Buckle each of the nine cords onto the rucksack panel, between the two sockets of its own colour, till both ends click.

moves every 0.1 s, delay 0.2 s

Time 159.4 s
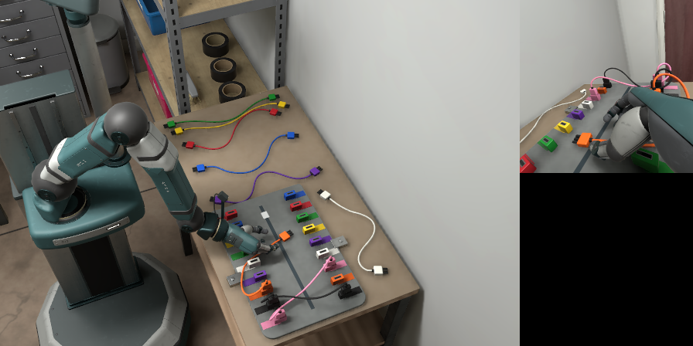C550 R504849480571554545553500415025t515519624i515575625m506543574e422740485

R506505503500499500500
R512510508499498501500
R516514511499497502500
R517513512499497501500
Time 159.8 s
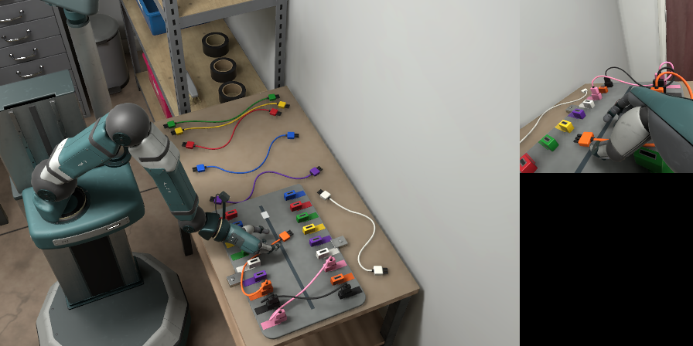C550 R505851481570555546554500416025t515519624i515575625m506544574e422741485

R515511511500497500500
R511508508
R506504504500499500500
hold
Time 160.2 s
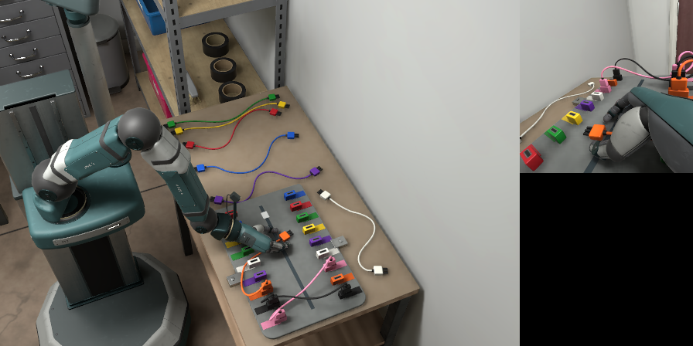C550 R512856486567556548558500419025t515519624i515575625m506544574e428746487

hold
Rt500507499i501493499m500500499
Rt501518497i502482497m500500497
Rt502529492i504472492
R500500500t503530490i504472490m500500497
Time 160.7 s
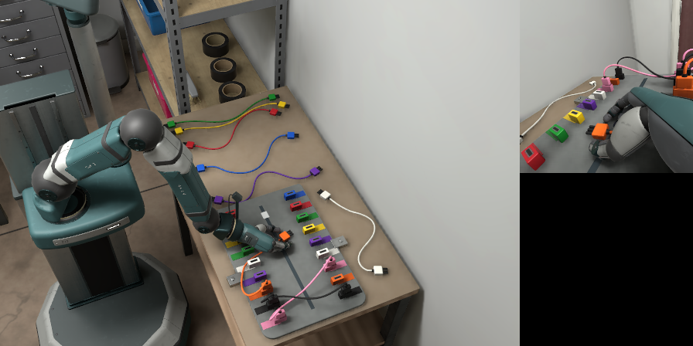C550 R513856487567556548558500419024t515520624i515574625m506544574e429747487

Rt502521493i503480493m500500497
Rt501513497i501487497m500500497
Rt501509498i500490498m500500497
Ri500490497m500500497
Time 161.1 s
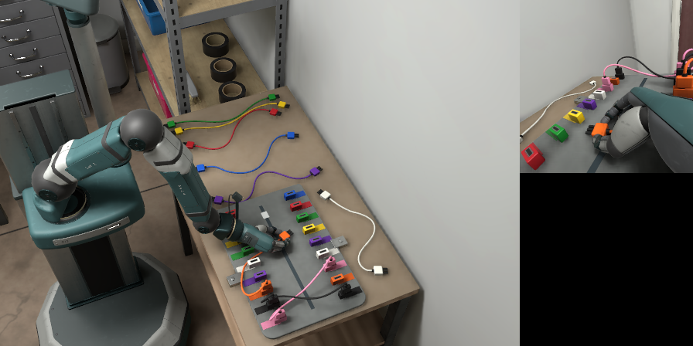C550 R513857487567556548558500419009t516530623i517565624m506544570e429747487

Rm500500497
R500498500t501513497i501486496m500500497
R500490500499500500500
R501478499498499501500i501487497m500501498
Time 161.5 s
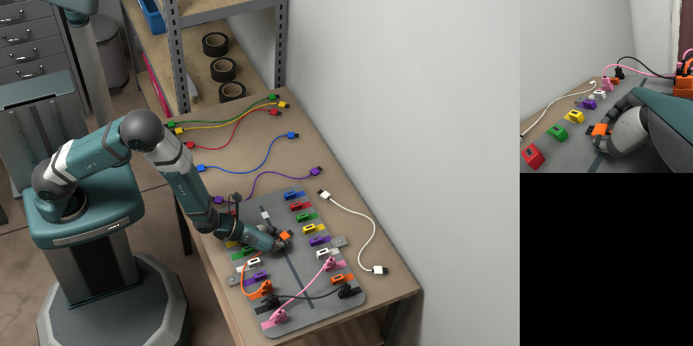C550 R513857487567556548558500419011t516529623i516565624m506544566e429747487

R502466498495498501500
R503457497493497502500
R505458496489495503500
R508462494486493504500
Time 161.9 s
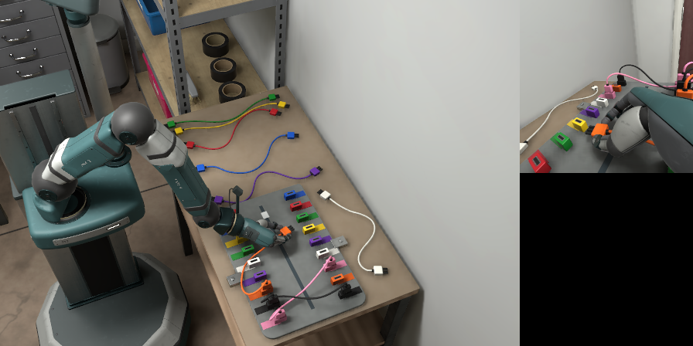C550 R514848486566558547560498420011t516529624i515565625m507544564e423741488

R510470493484492504500
R509476493484492505500
R509480493484492505500
R510481493484492504500
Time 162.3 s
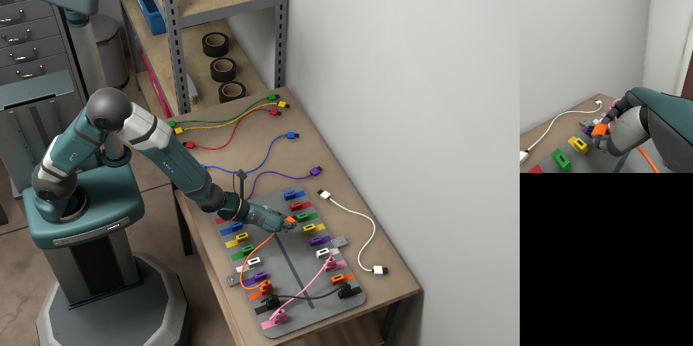C550 R516832484558570540567486427011t516529624i515565625m507545563e412731488

R509482493484491504500
R509482493485491504500
R509483493485491505500
R510484493485491505500
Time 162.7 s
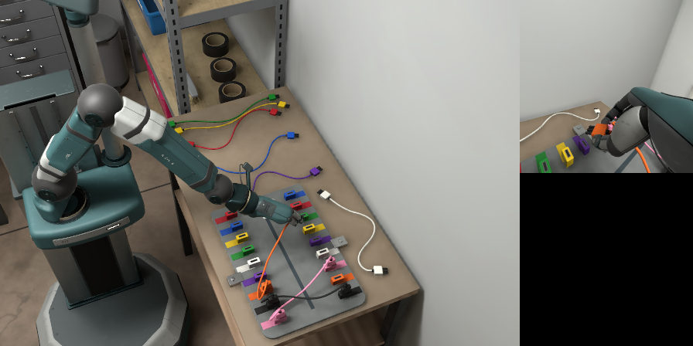C550 R520824480548583529577475441011t516529624i515565625m507545563e408729488

R511485493485491504500
R511487492485491504500
R511489491485491505500
R512492490485491505500
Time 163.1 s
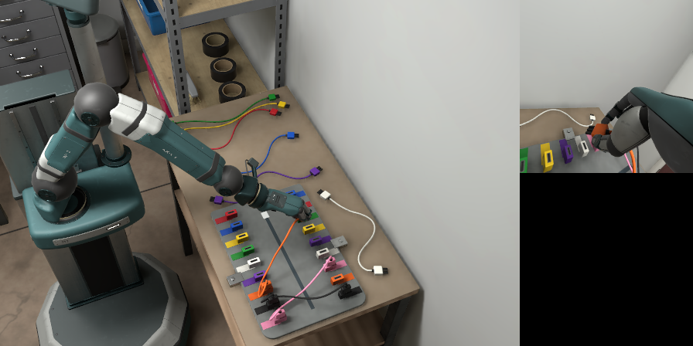C550 R524818477539591515586470459011t516529624i515565625m507545563e407728488

R513495490485490504500
R514497489485490504500
R514499487486490505500t500513497i502486496m500501499
R515501486486490505500t500514496i502485495
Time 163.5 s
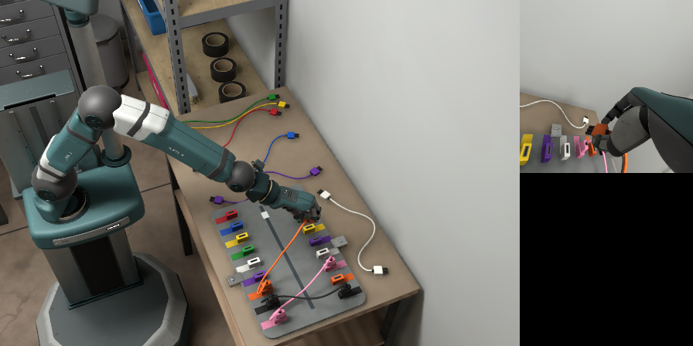C550 R529814472531595499593469479011t516529624i515565625m507545563e410730487

R516501487486490505500
R515502487486490504500t501518494i503482493
R515502487486490504500t502522492i504479492
R515503486486489505500t502525491i504476491
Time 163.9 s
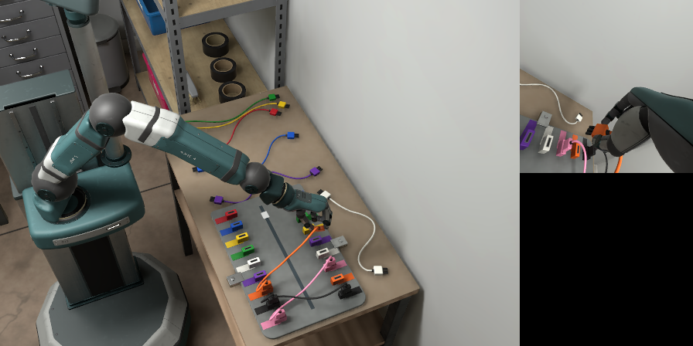C550 R535815466525595483597474500011t515529624i515564625m507546563e415734485

R515503487486489505500t502523492i504478492
R515504487486489505500t502524491i504477491
R514507486486489505500t503527490i505473489
R514514486487489504500t504530488i505470487
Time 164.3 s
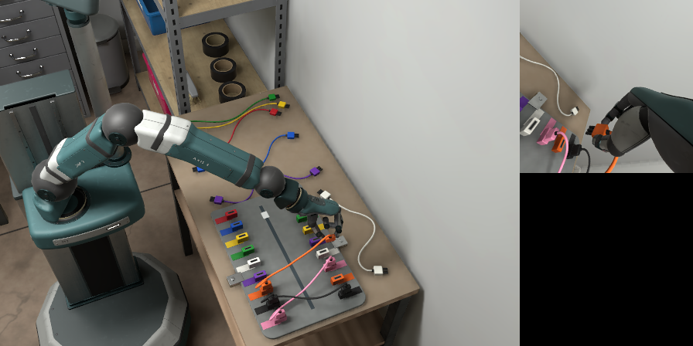C550 R542816459522592467597484520011t515529624i515564625m507546562e422740483

R511528489490492503500
R507541493493494502500
R503545497t503528489i505474489
R501541499t502520493i504481493
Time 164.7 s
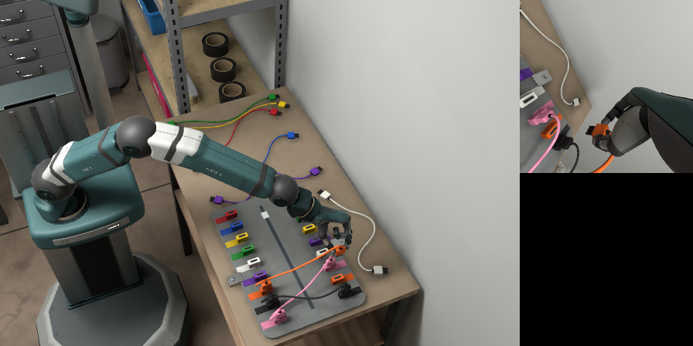C550 R548823453522586453593496536010t515530624i515564625m507545562e428748481

R500531500500500500500t501513496i502488496m500500499
R499522500
R499511501
Rt501515496i502485496m500500501
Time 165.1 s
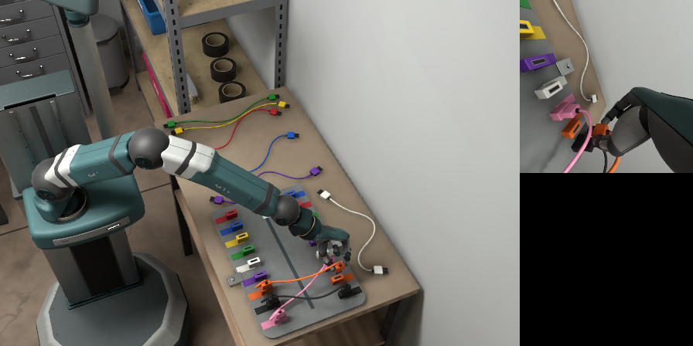C550 R549840452523584451592498539011t515529624i516564625m507546562e434756480

R500500500
hold
hold
hold
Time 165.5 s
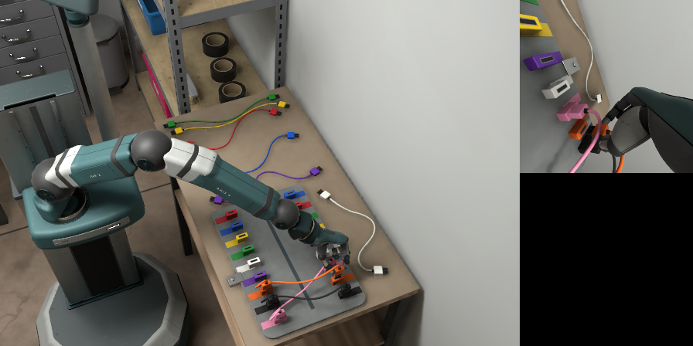C550 R549843452523584451592498539011t515529624i515565625m507545562e434757480

R500500501500499501500
R500501501499499501500
R500502501499499501500
R499502501499499501500
R499502500
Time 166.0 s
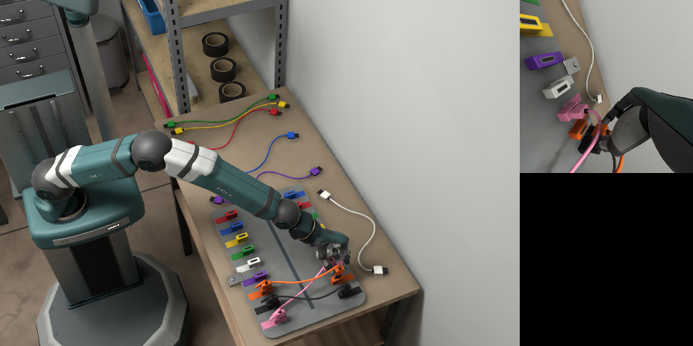C550 R549843453522584451592499540011t515529624i515565625m507545563e435757480

R500503500
R500503500
R500503500
R500503500
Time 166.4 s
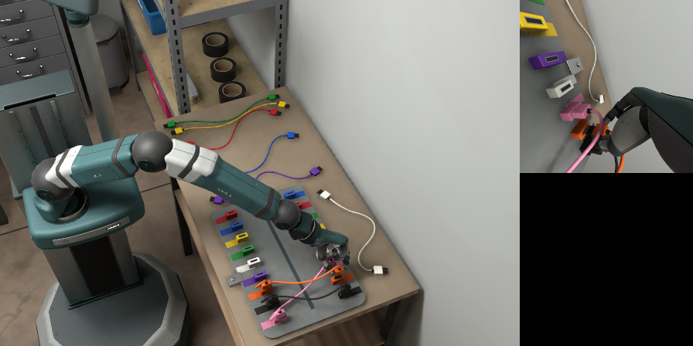C550 R549844453522584451591500541011t515529624i515565625m507545563e435758480

R500503500
R500503500
R499503500500500499500
R499504500500500498500
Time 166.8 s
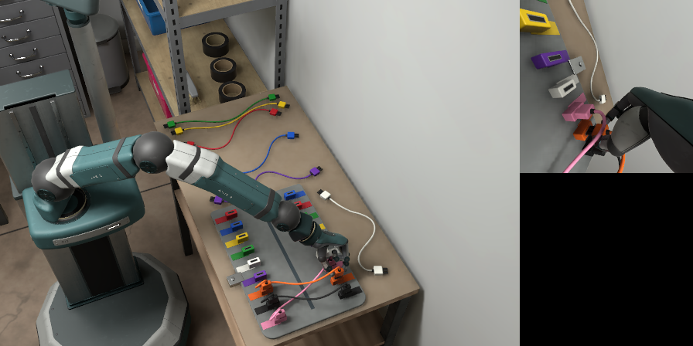C550 R549846453522584451591500541011t515529624i515565625m507545563e435758480

R499504500t502517495i502483495
R499504500t503520494i503480494
R500504500500500500500t503523492i504477491
Rt504526491i505474490
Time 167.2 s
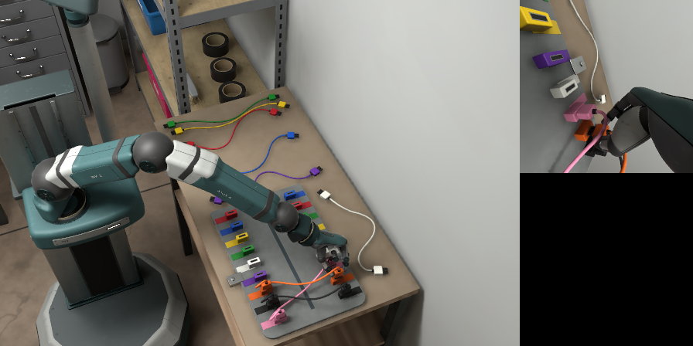C550 R548846453524584450591498541011t514530624i515565625m507545563e435758480

Rt504529489i505471488
Rt505532487i505468486
R499506500500500500500
R499508500500500499500i503468485
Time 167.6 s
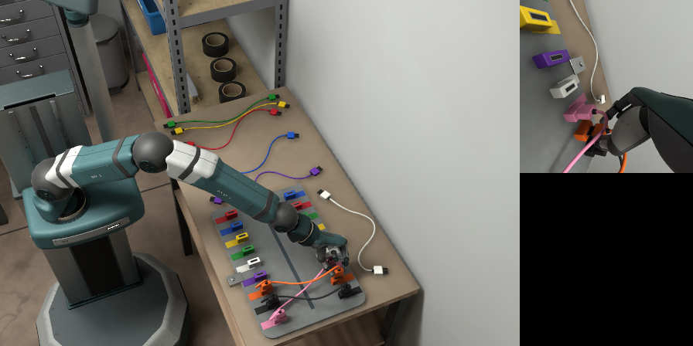C550 R549846453524583450591497540010t516531624i520565626m507546563e435758480

R499509500500500499500
R499511500500500499500
R500512500500501498500
R499512500
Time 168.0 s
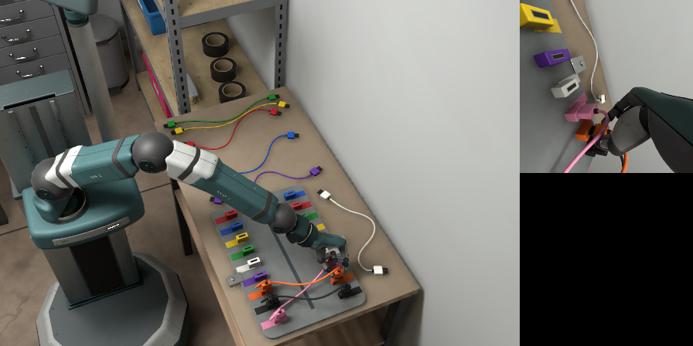C550 R548847453526583450591496540010t514531624i515565625m507546563e435758480

R500514499500500499500
R500516499
R500517499501501500500
R501518499
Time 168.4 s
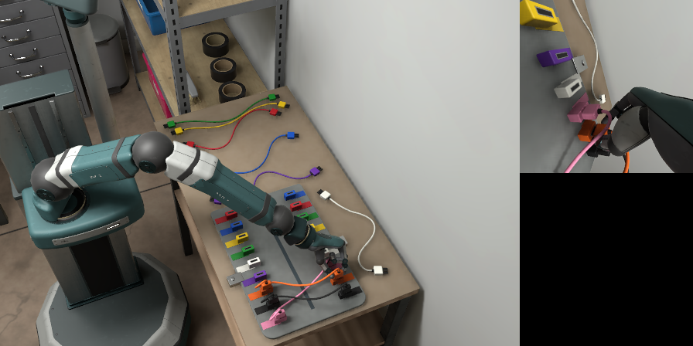C550 R548848453528582450591493540010t513531624i515565625m507546563e435759480

R501518499
hold
R500514500500500501500
hold
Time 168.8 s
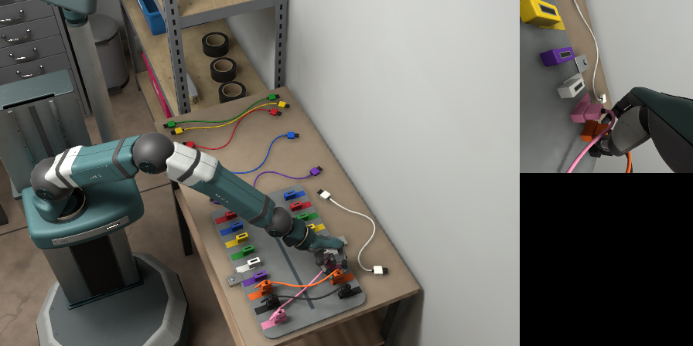C550 R548850453529582450592491539009t513531624i515565625m507546563e436759479

R501514499
hold
R501512499t506529488i506470487m500499501
R501507500t504515495i503483494m500500502
R501503500t503496500i501501499m500499505
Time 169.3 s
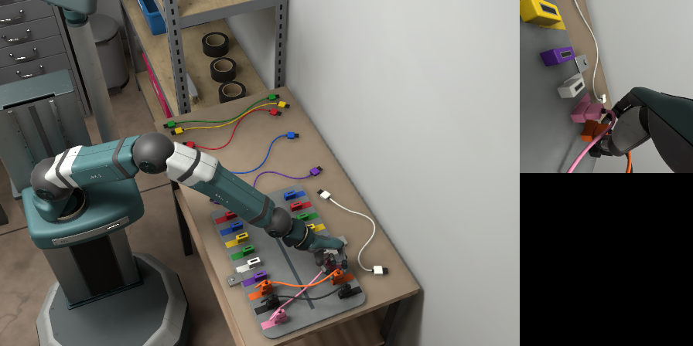C550 R548850453530581450592491539009t513531623i515565625m507546563e436759479

R501502500t502489501i500508500m500499506
R500501500t502488501i500509500
R500499500t502489501i500509501m500500503
R499493501t501496500i500503500m500500505
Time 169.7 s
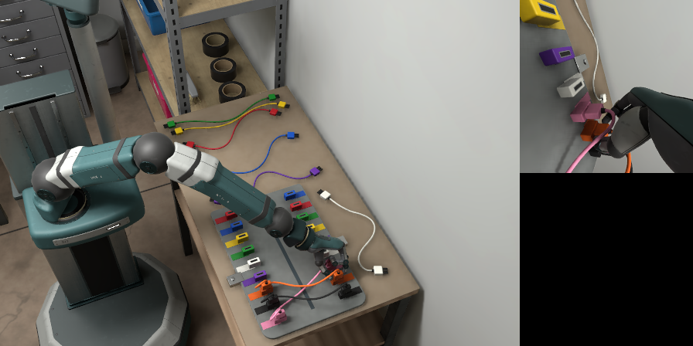C550 R548850453528582450592492539017t515525624i515570625m507544568e435759479

R498484503
R497473505500499500500
R495462506i500499500
R493454508500499500500
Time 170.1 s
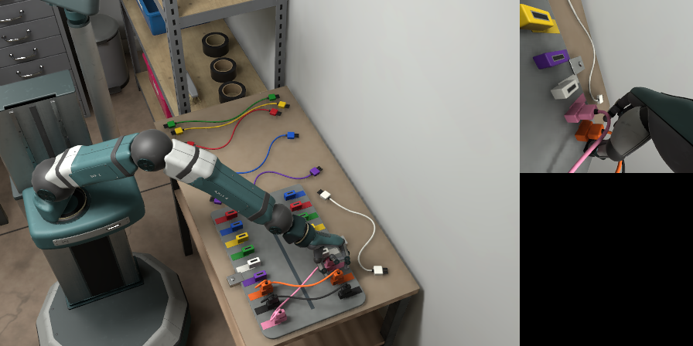C550 R548845453529582450592492539026t516519624i515575625m507544573e434757480

R491449510500499500500
R488453516500498500500
R484464528500496500500
R481480540501495500500
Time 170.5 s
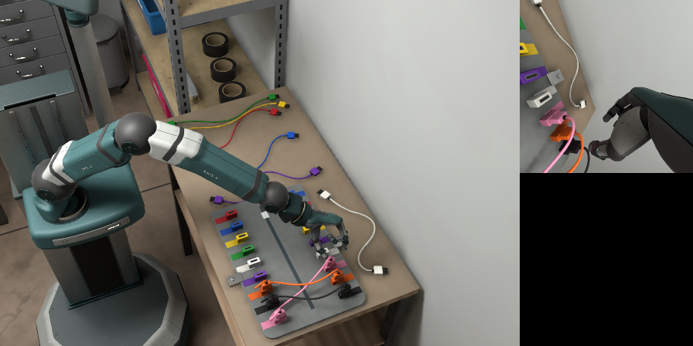C550 R545825457530582451591491541025t516519624i515574625m507544574e427746482

R481496546503495500500
R484507545507498499500
R490510539512503498500
R495510531516507498500
